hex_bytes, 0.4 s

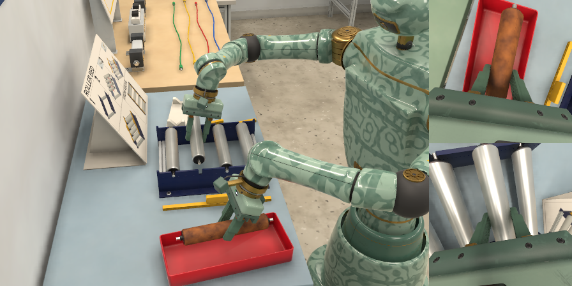R -69 779 1125, -22 95 -22, -96 -26 -12, 37. L 13 793 768, -42 90 -10, -25 -1 97, 37. Camera 879, -1 58 81, 100 2 0

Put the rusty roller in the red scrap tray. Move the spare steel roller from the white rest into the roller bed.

7FB7EA845800800800FED7BA7EF89F810802806C07
